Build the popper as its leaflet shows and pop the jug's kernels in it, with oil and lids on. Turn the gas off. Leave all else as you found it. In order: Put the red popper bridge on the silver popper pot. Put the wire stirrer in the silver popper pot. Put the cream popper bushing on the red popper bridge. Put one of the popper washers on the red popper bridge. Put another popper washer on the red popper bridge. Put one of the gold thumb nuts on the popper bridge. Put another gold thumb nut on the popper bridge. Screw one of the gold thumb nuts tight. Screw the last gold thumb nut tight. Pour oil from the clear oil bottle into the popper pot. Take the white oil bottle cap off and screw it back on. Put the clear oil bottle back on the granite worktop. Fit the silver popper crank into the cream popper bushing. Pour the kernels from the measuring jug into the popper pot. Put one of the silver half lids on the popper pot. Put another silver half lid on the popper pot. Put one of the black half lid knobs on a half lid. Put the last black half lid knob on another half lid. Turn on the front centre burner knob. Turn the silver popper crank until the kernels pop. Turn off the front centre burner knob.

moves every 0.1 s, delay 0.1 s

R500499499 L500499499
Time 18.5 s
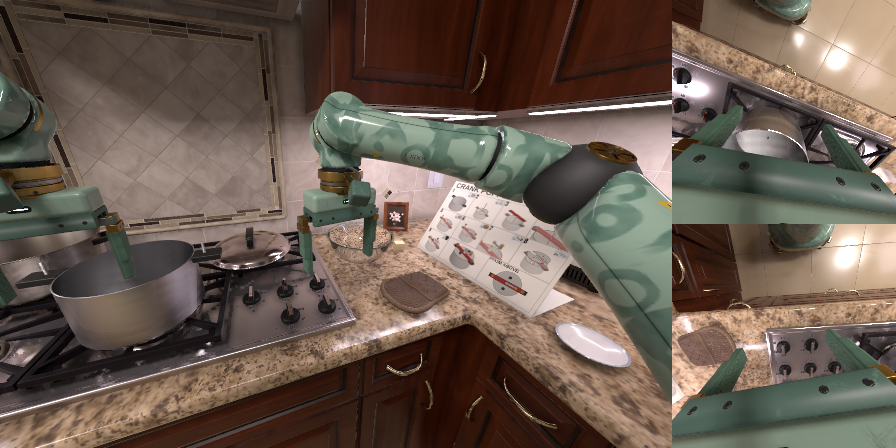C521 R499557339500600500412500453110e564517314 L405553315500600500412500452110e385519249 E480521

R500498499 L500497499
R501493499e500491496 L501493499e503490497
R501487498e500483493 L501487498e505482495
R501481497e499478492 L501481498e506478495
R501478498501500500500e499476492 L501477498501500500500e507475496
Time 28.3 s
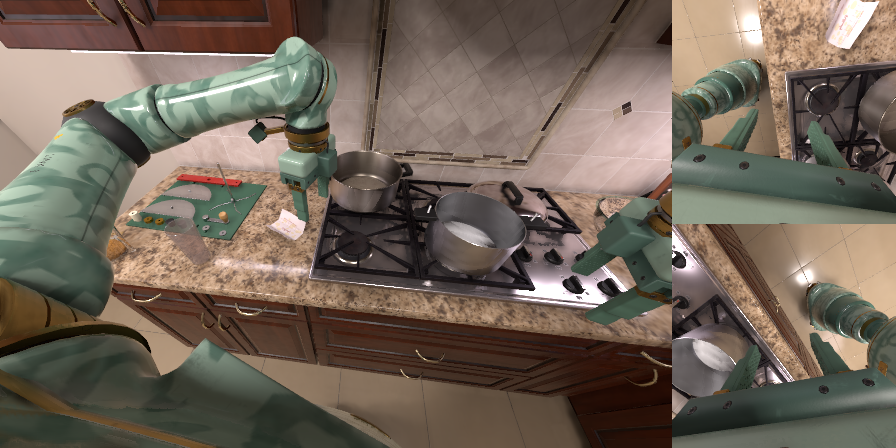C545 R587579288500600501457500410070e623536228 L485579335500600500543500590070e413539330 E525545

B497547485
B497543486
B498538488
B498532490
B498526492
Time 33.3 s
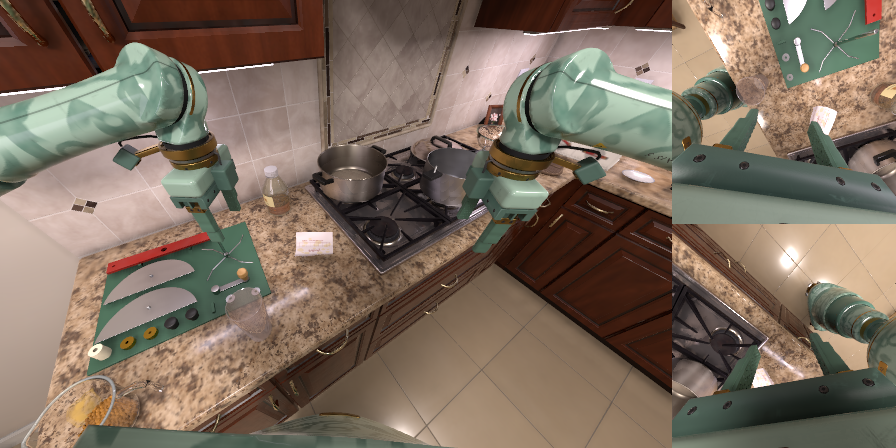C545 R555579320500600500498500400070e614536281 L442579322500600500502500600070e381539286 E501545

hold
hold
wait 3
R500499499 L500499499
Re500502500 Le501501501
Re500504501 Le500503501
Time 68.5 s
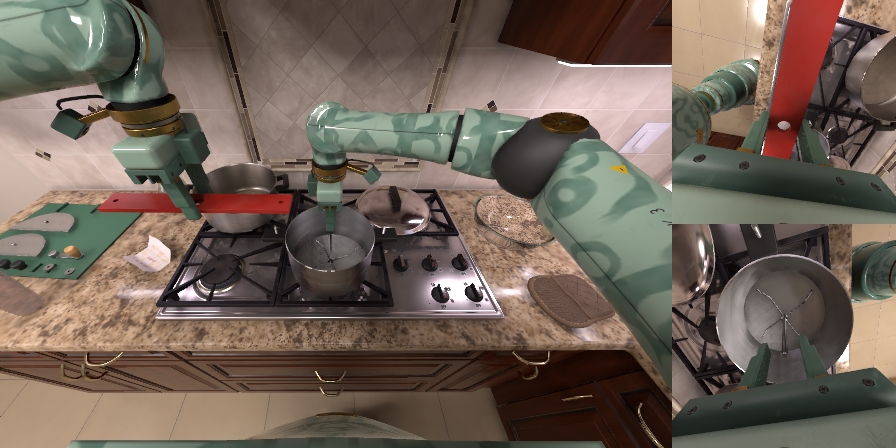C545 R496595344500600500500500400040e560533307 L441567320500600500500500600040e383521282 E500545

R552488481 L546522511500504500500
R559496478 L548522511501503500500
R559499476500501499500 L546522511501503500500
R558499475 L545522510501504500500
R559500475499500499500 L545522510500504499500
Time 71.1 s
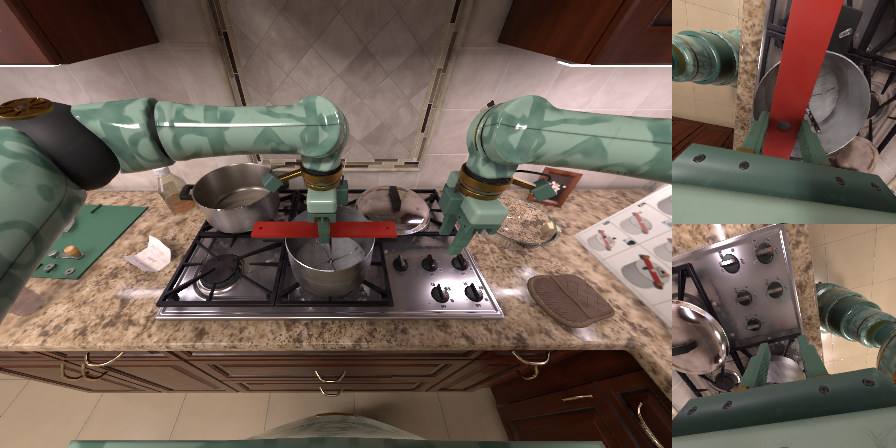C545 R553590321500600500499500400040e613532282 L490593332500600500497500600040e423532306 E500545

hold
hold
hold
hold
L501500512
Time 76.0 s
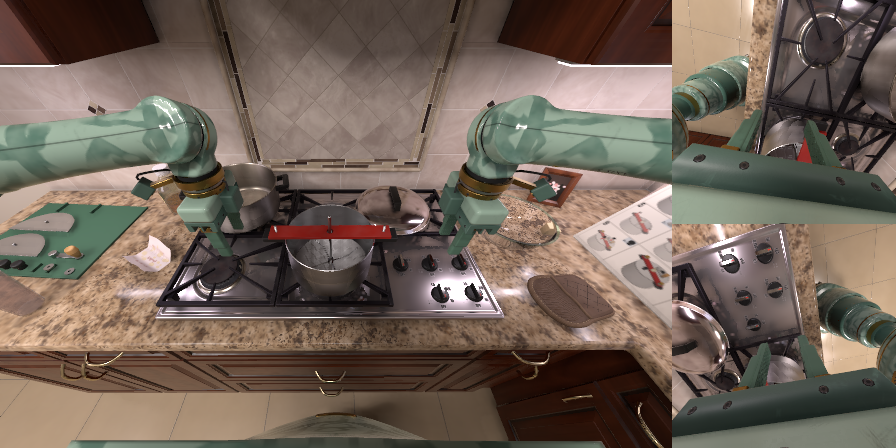C545 R553590321500600500499500400040e614532282 L441591322501600501500499600060e380536284 E500545

hold
L501500500
hold
B500502500
B500505500
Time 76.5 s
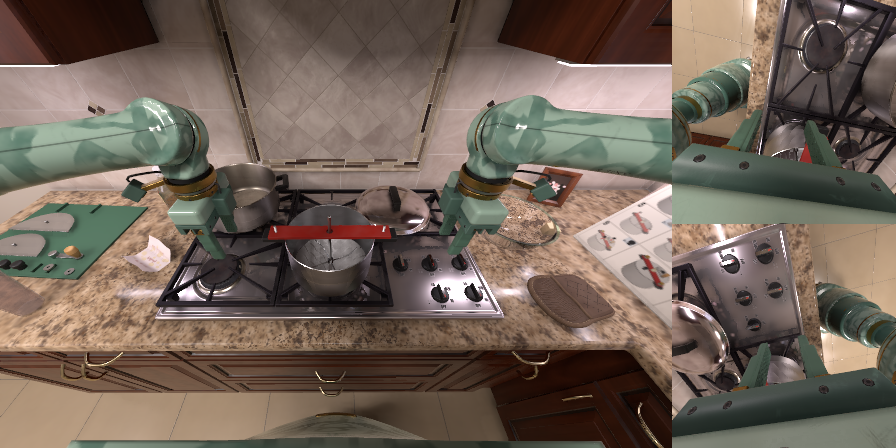C545 R553590321500600500499500400040e613532282 L441591322500600500500500600060e379535284 E500545

B500509500
L499500500 B500513500
B500517500
B500521500
B501525500
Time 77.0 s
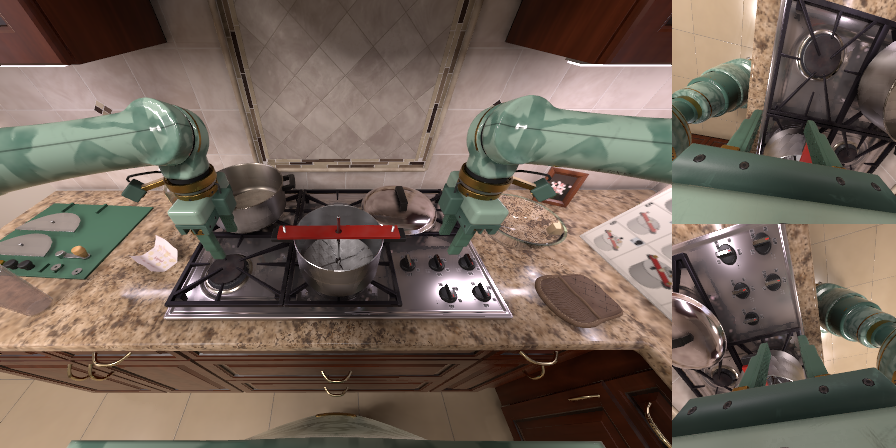C545 R553590321500600500499500400040e613532282 L441591322500600500500500600060e379535284 E500545

B501528500
B500532500
B500535500
B501538500
B501541501
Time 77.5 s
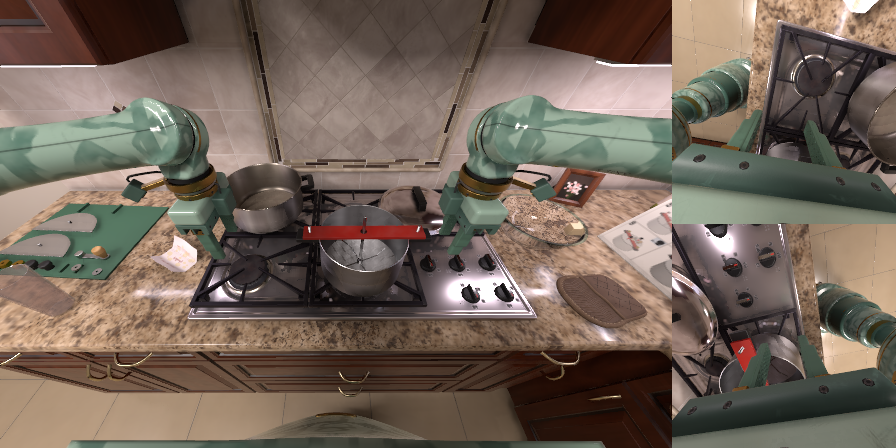C545 R553590321500600500499500400040e613532282 L441591322500600500500500600060e379536284 E500545

B501544501
B501548500
B500550500
B500552500
B501554500
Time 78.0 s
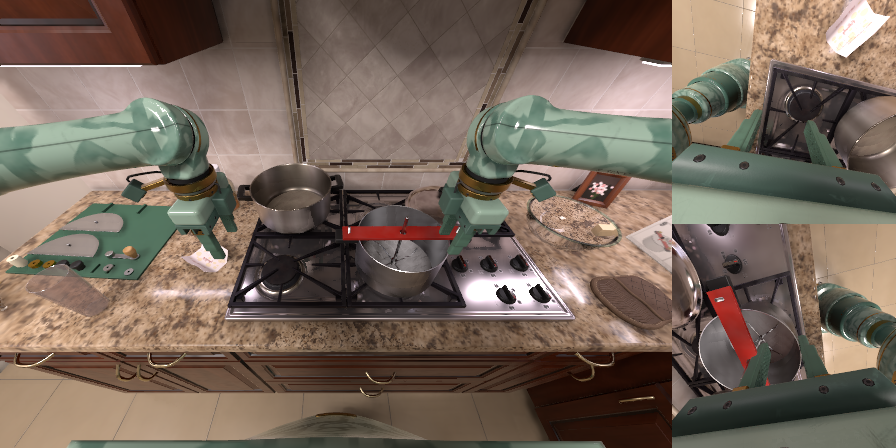C545 R553590321500600500499500400040e613532282 L441591322500600500500500600060e379536284 E500545

B501555500
B501557500
B501558501
B501560501
B501561500
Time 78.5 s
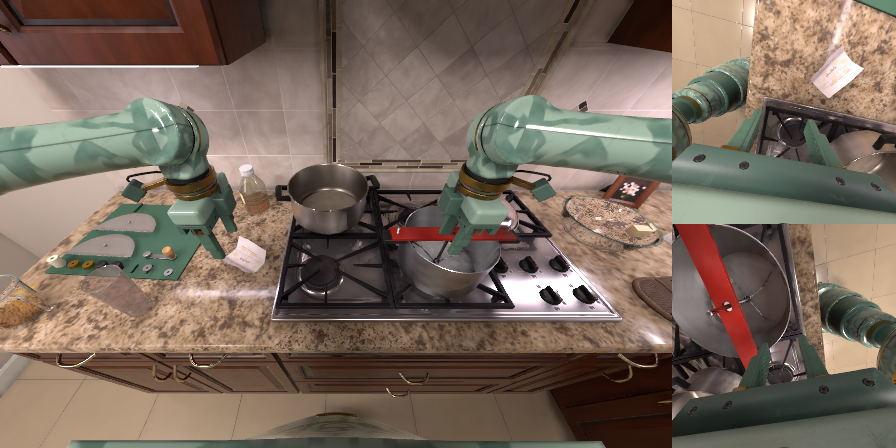C545 R553590321500600500499500400040e613532282 L441592322500600500500500600060e379536284 E500545

B501562500
B501562500
B500561500
B500562500
B501562501
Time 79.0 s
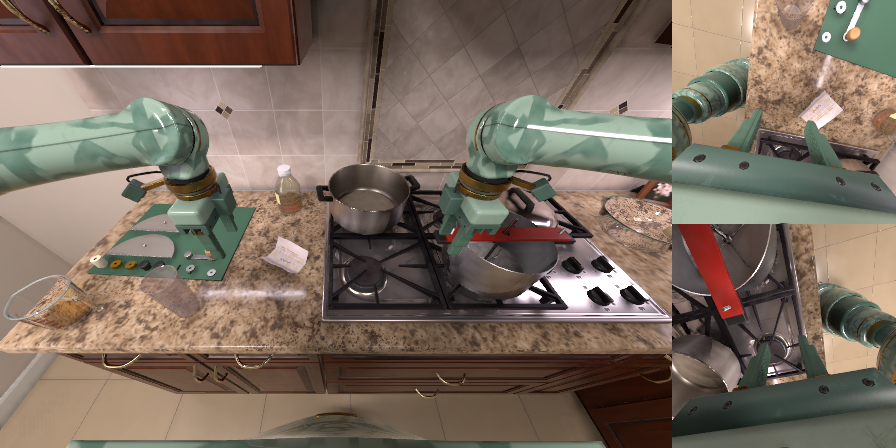C545 R553590321500600500499500400040e613532282 L441592322500600500500500600060e379536283 E500545

B501561501
B501560500
B501558500
B501557500
B501556500
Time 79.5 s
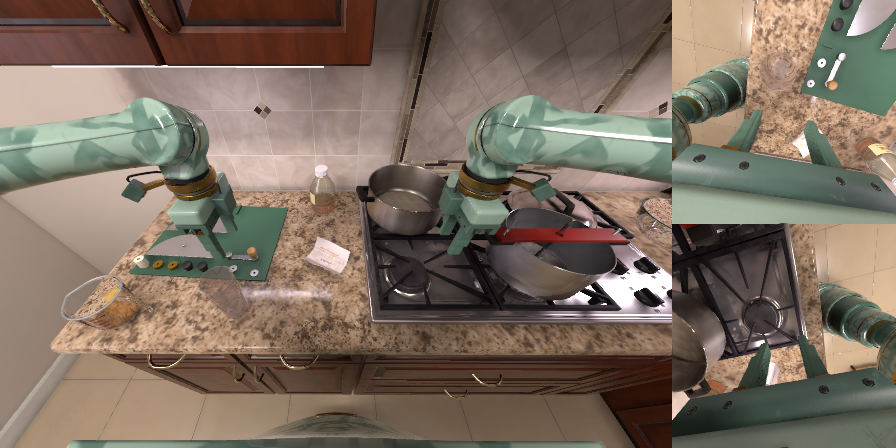C545 R553590321500600500499500400040e613532282 L441592322500600500500500600060e379536283 E500545

B501555501
B500552501
B500549500
B501547500
B501545500
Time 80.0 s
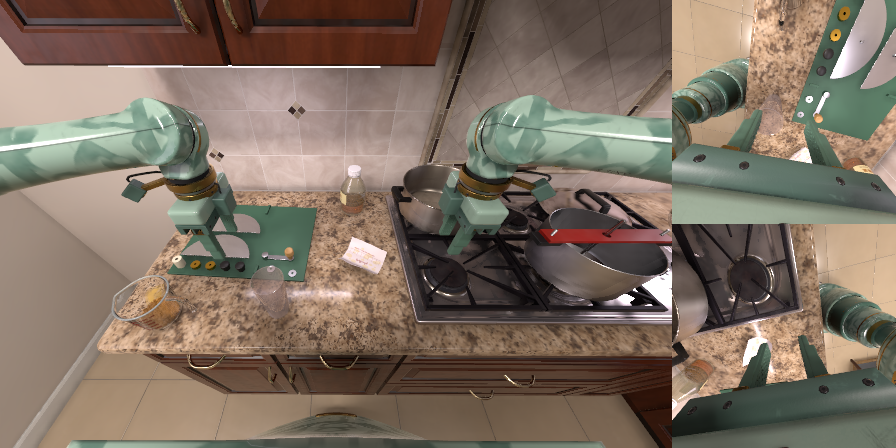C545 R553590321500600500499500400040e613532282 L441591322500600500500500600060e379536284 E500545

B501542500
B500539500
B500536500
B501532500
B501528501
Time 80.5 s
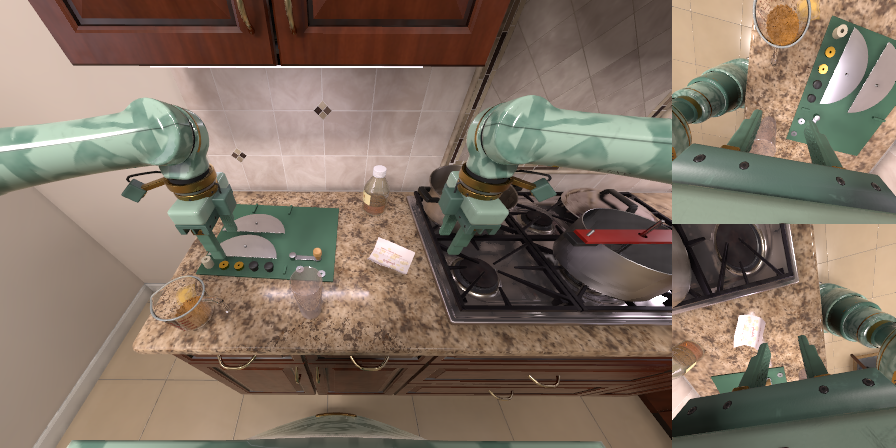C545 R553590321500600500499500400040e613532282 L441591322500600500500500600060e380536284 E500545

B500525501
B500521500
B500518500
B500514500
B500510500
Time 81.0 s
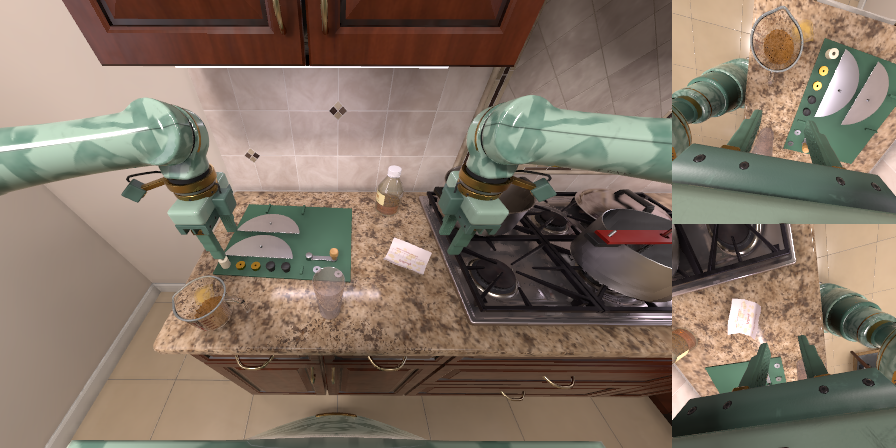C545 R553590321500600500499500400040e613532282 L441592322500600500500500600060e380536284 E500545

B500505500
hold
hold
R484514506500487500504 L489515513
R467528512500474500507 L476531526
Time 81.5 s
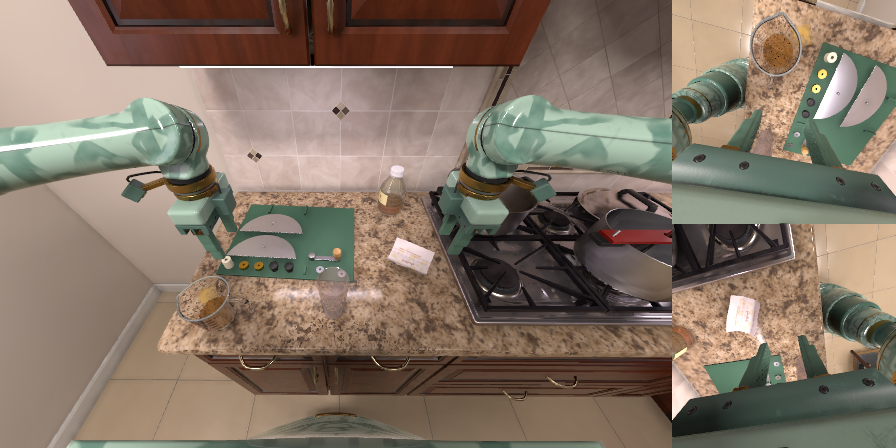C545 R550593323500600500506500400044e610533285 L439594324500600500500500600060e378537284 E500545

R458535516500469500500 L468539533
R458535516500468500503 L469538534
R461535514501468501500 L471537531
R461534514501468501504 L472537530
R460534515501468501500 L473540530
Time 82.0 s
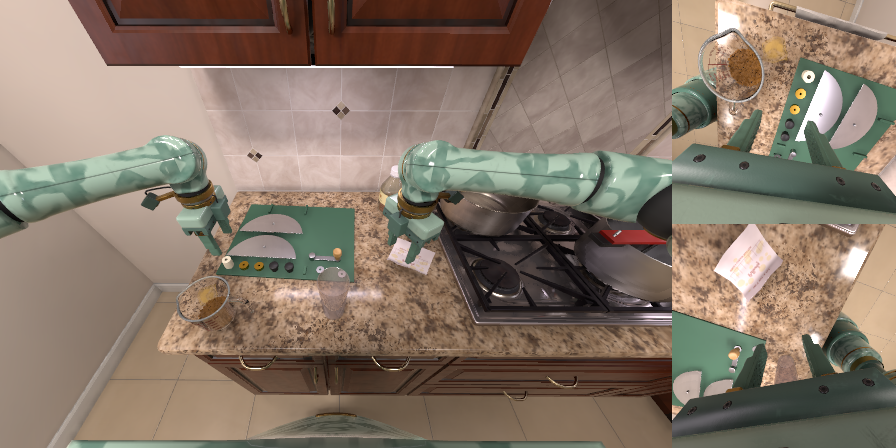C545 R530611331500600499560499420054e593547299 L423614341500600499500501600060e380549285 E500545

R459535516501468501503 L475543528502500500500
R459535515501468501500 L483548519
R460535514501468501503 L491550510
R460534514501468501500 L497539503
R462532514502470501500 L499523501
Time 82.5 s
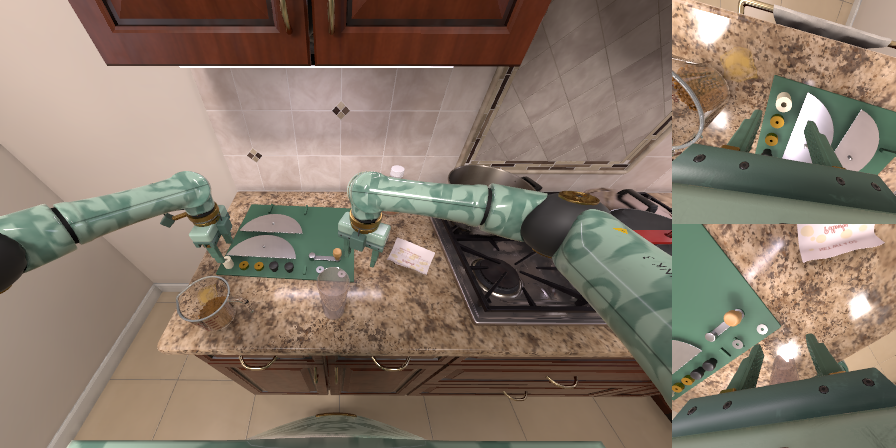C545 R509630339500600499594499466060e570563304 L416638349500600499500501600060e385562287 E500545

R471524511502481500500 L500510500
R483514506
R493506503
R498502501501500501500
hold
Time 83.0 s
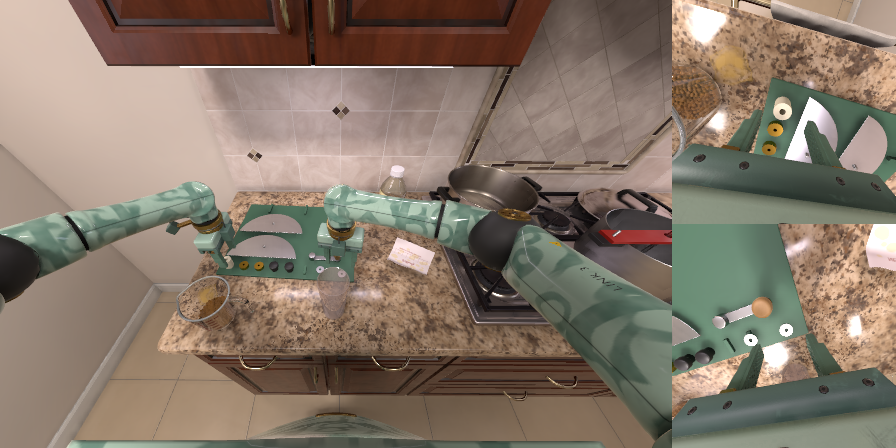C545 R500637342500600500598500482060e560569304 L416640349500600500500500600060e386563287 E500545

hold
R502508499500500500476 L495511497500500500480
R503517499 L492522495
R502522500 L494519496
R500521500 L498509499
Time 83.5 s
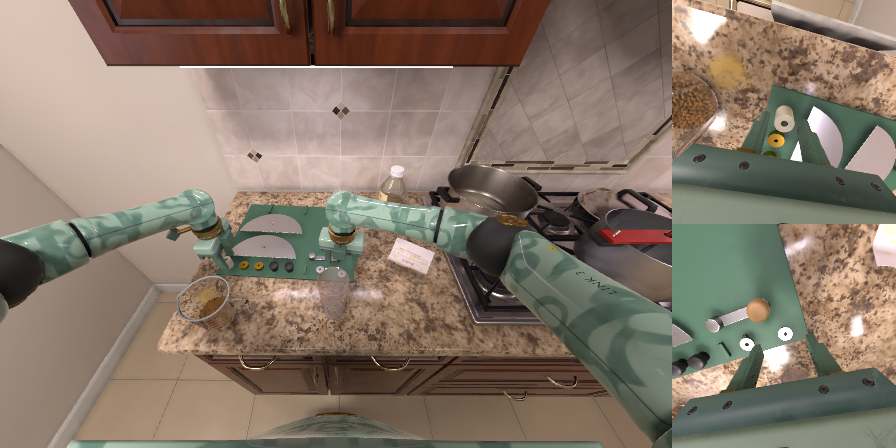C545 R501643342500600500598500482060e559572302 L413647348500600500500500600040e386566286 E500545

R500521499 L500502500
R501520500
R500514500
R499507500
R500502499
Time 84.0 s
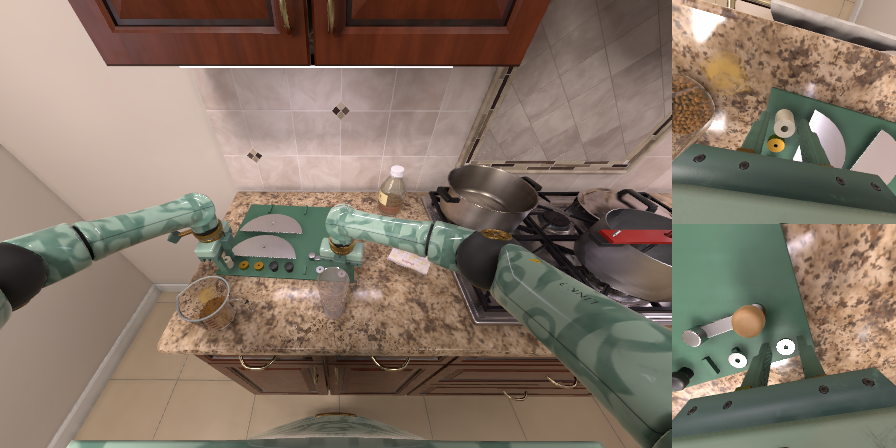C545 R501652342500600500598500482036e556576301 L413647348500600500500500600040e386567286 E500545

R500502499
hold
hold
hold
R500500499 L500500500500500500460
R500499499 L500498500
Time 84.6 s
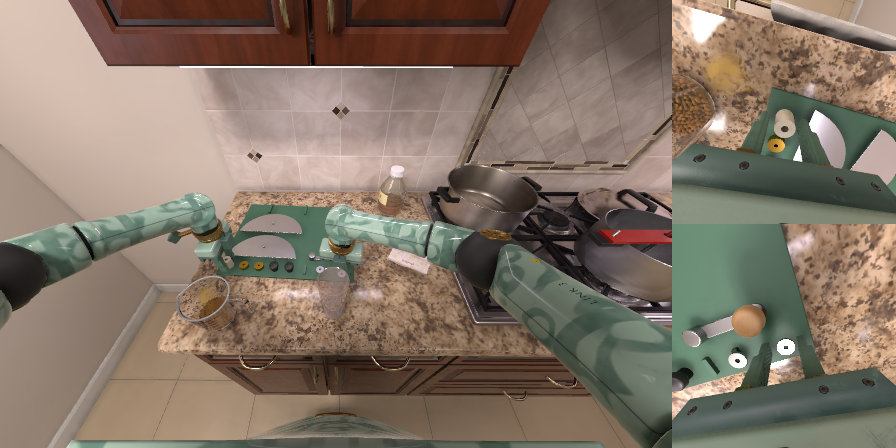C545 R501652342501600500598499482036e556576301 L413647348500600500500500600025e386567286 E500545

L500489499e497492501
R500498500500500501464 L500478499e494486500
L501466499
R500498500 L503459497
R500490499 L510454489
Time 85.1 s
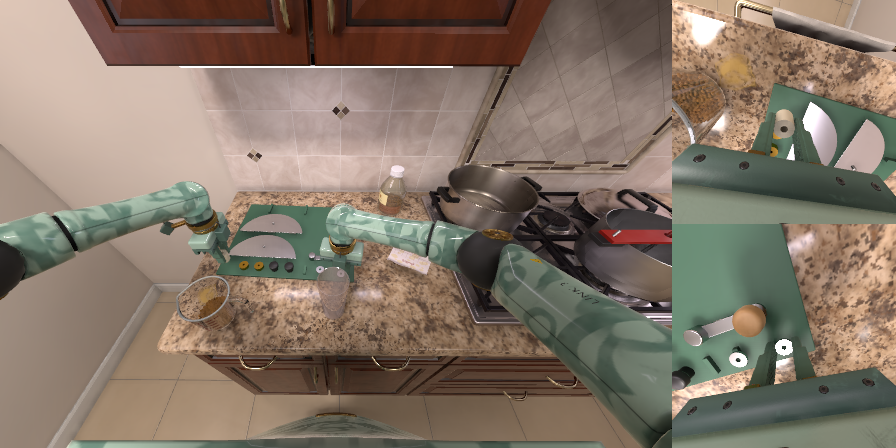C545 R501651342500600500598500482022e557576301 L414634348500600501500499600025e383559285 E500545

R501479499 L519453480
R501468499 L527454472
R503461498500502499500e512476508 L532456467
R513458494500509499500e522472508 L534457465498500501500
R525458490500518500500 L534458465
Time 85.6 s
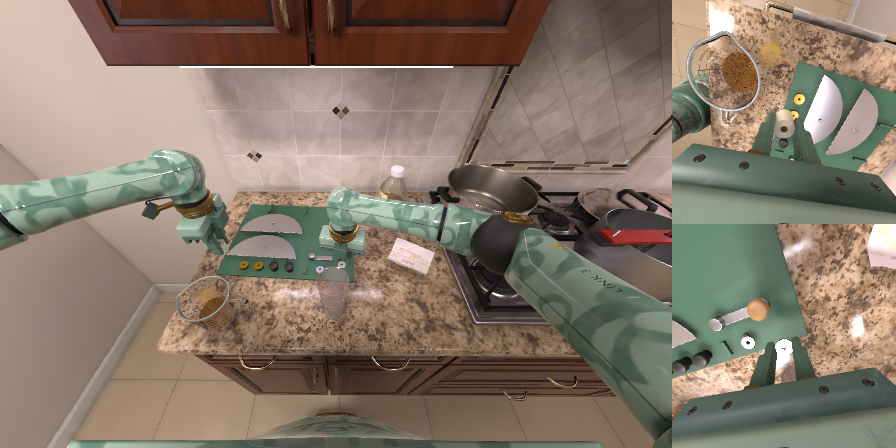C545 R503634341500600501597500477022e564567304 L428611334500600501500499600025e378548282 E500545

R536462486499527500500 L536457465
R541467483498531500500 L533461467
R543469482498533500500 L520475478
R543469482498533500500
R543469482499533499500
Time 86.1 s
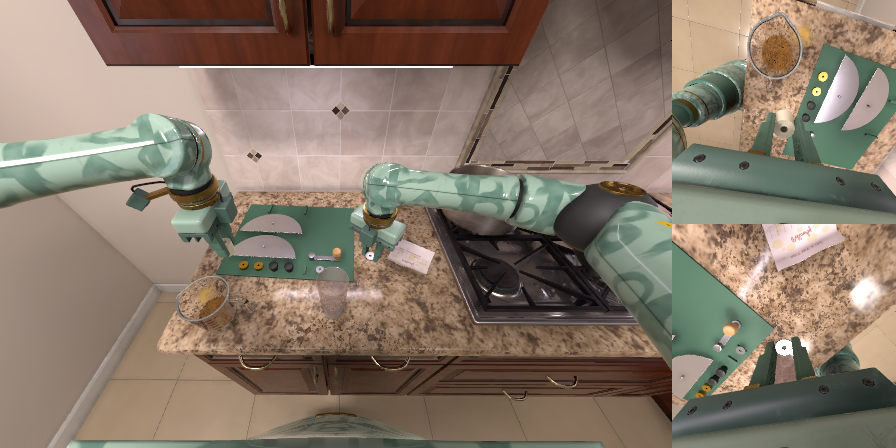C545 R524616333499600501571502429022e588552301 L440595321499600500500500600025e379538283 E500545

R543470482499533499500 L500500500
R543470482498534500500 L501499499
R543470482498534500500
R544469482499533499500
R540471484499531499500
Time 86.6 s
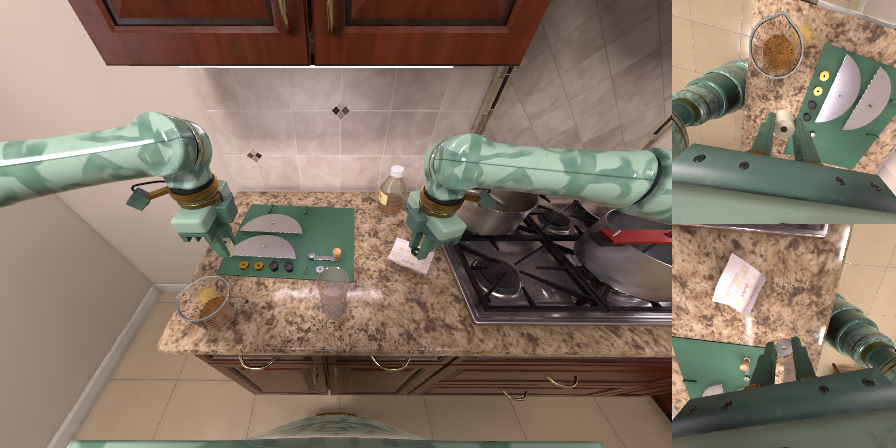C545 R546600324500600501517501402022e609539287 L440595321500600500500500600025e379538283 E500545

R525482489499520500500
hold
hold
hold
hold
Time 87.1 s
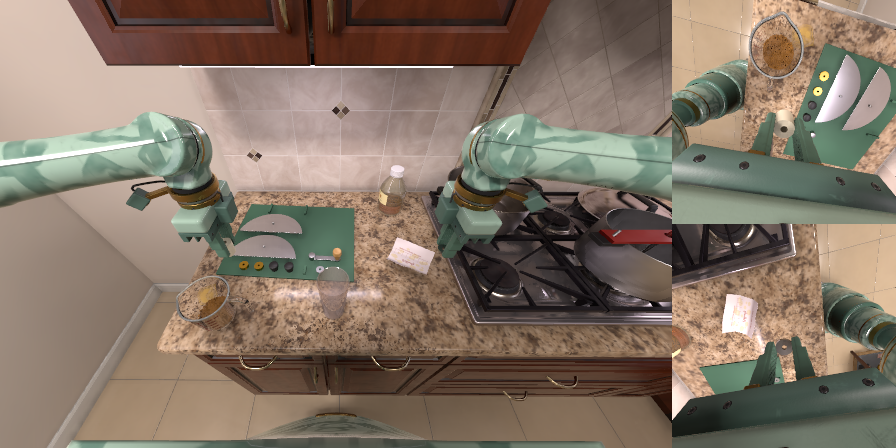C545 R553595321500600500500500400022e614535282 L440595321500600500500500600025e379538283 E500545

hold
hold
hold
L500500499
hold
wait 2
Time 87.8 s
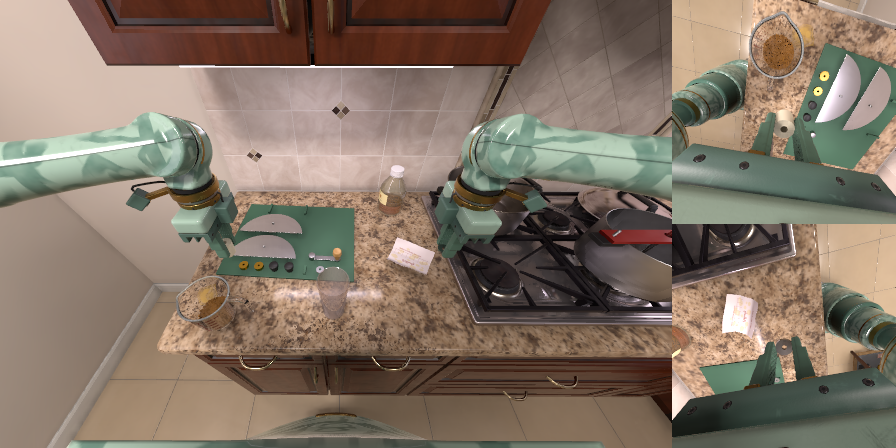C545 R553595321500600500500500400022e613535282 L440595321500600500500500600025e379538283 E500545

hold
B500497500
B500493500
B500489500
B500485500
B500481500
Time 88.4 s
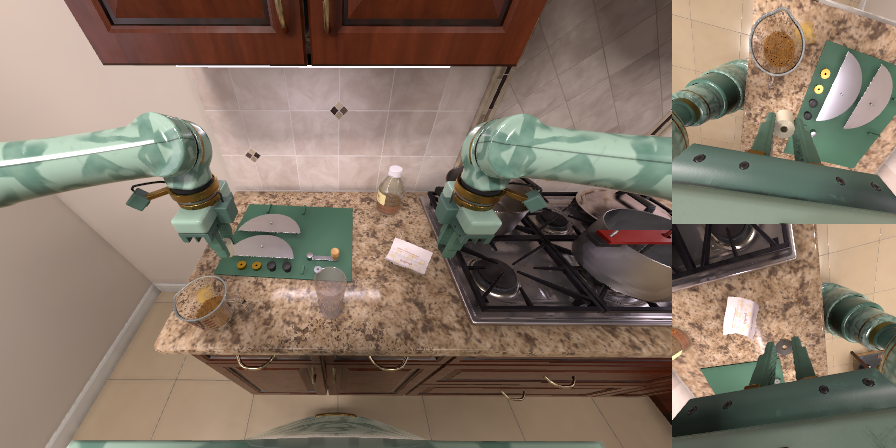C545 R553595321500600500500500400022e615535282 L440595321500600500500500600025e380538283 E500545

B500477500
B499474500
B499471500
B500467500
B500464500
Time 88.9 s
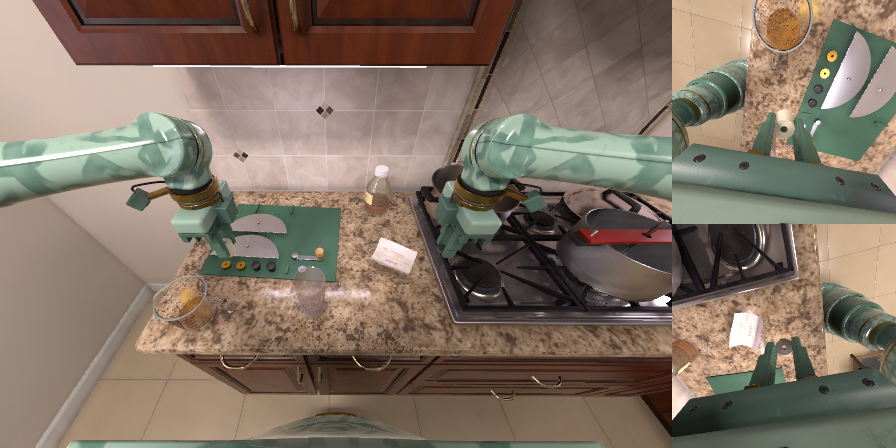C545 R553595321500600500500500400022e616535283 L440595321500600500500500600025e381538284 E500545

B499461500
B499458500
R501499499 B500455501
B500453500
B499450500
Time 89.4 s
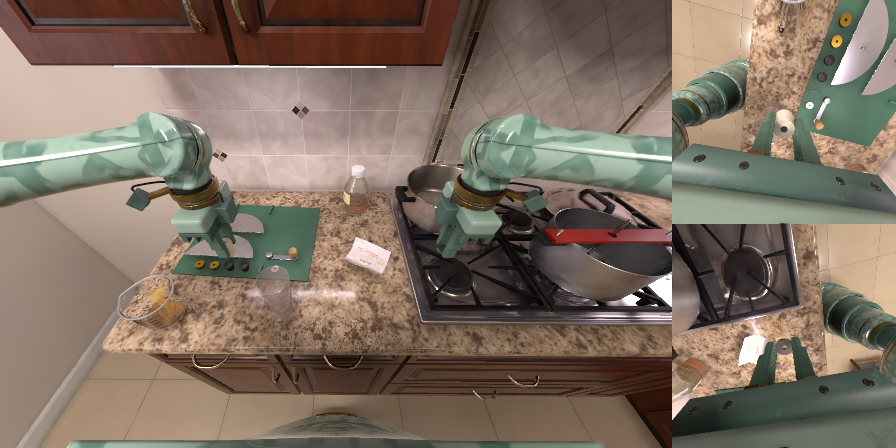C545 R553595321500600501500501400022e616535282 L440595321500600500500500600025e382538284 E500545

B499448500
B499446500
B499444500
B499442500
L501499500 B500442500
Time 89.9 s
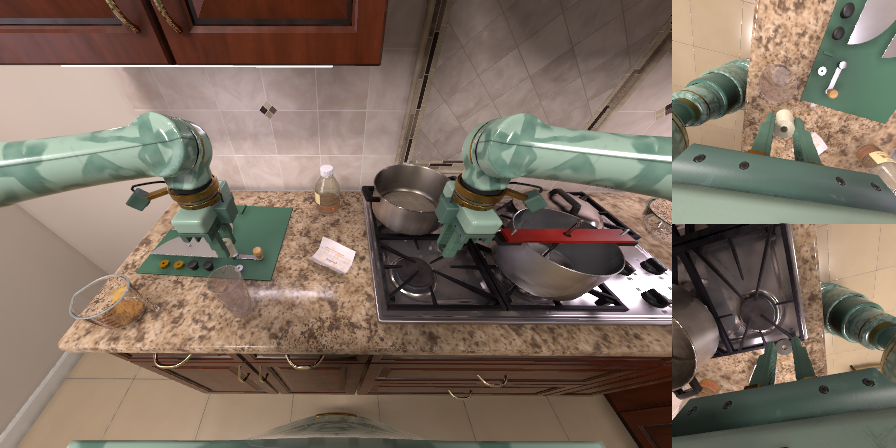C545 R553595321500600500500500400022e617535282 L440595321500600500500500600025e382538283 E500545

B500441501
B499439501
B499439500
B499439500
B499439500
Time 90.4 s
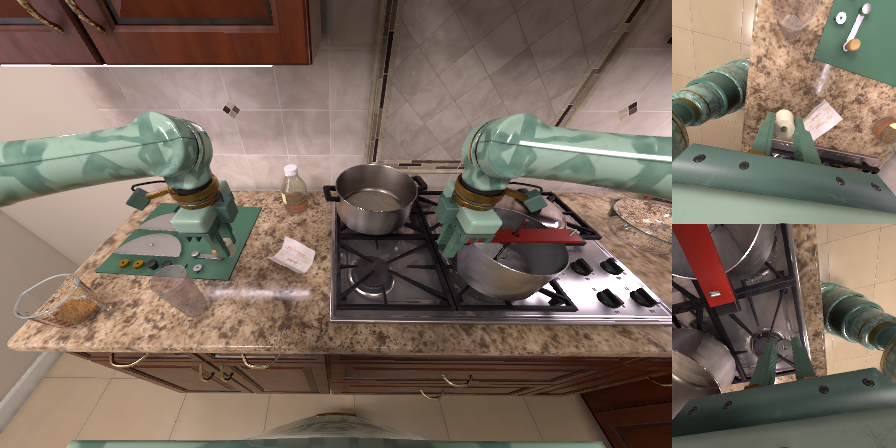C545 R553595321500600500500500400022e617535282 L440595321500600500500500600025e382538283 E500545

B499439500
B499440500
B499441500
B499441500
B500442500
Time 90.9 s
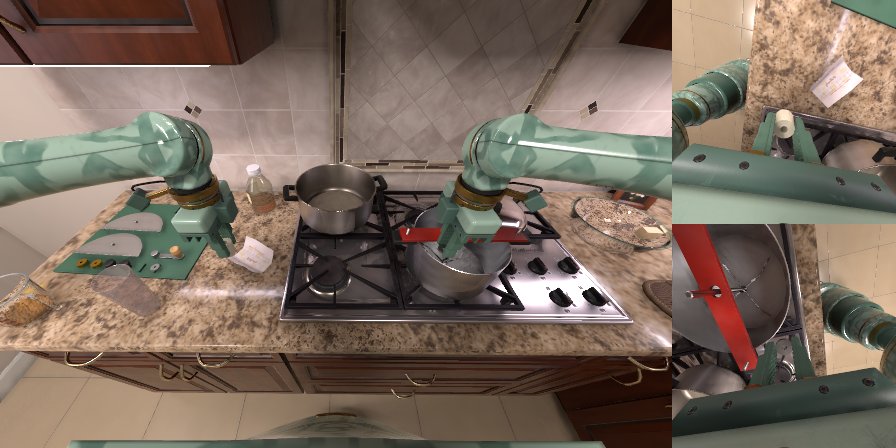C545 R553595321500600500500500400022e617535282 L440595321500600500500500600025e382538283 E500545

B500443500
B499445500
B499448500
B499450500
B499452501
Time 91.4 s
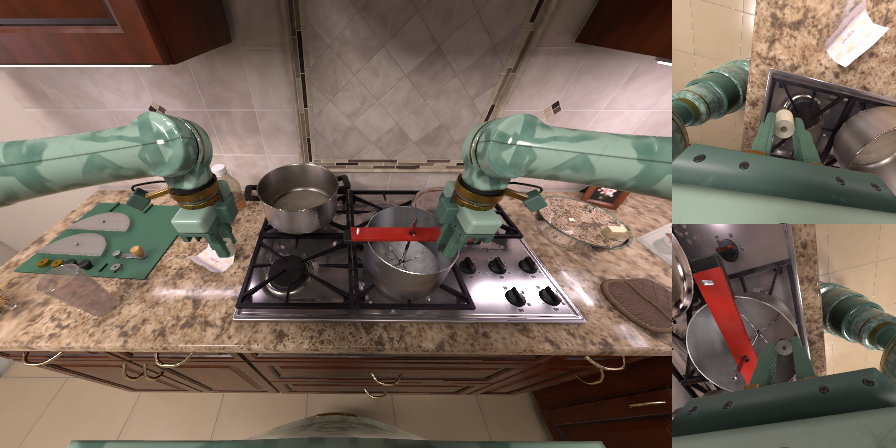C545 R553595321500600500500500400022e616535282 L440595321499600500500500600025e382538283 E500545

B500455500
B500457500
B499460500
B499463500
B500466500
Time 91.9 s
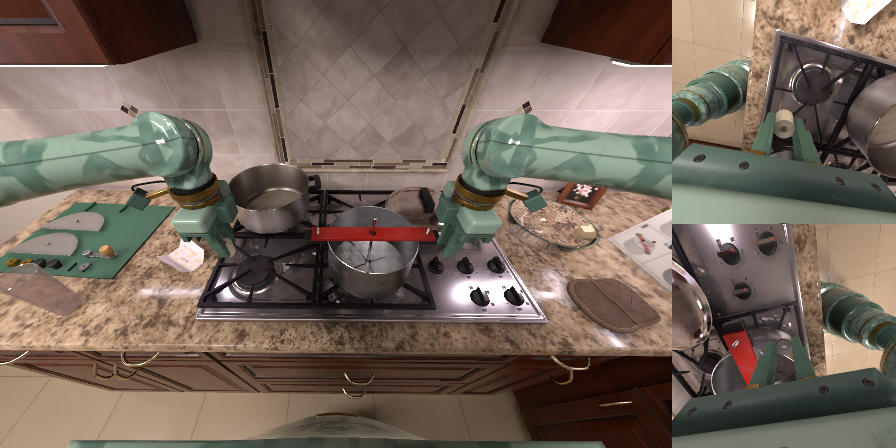C545 R553595321500600500500500400022e615535282 L440595321499600500500500600025e381538283 E500545

B500469500
B500473500
B500477500
B500480500
B499484500
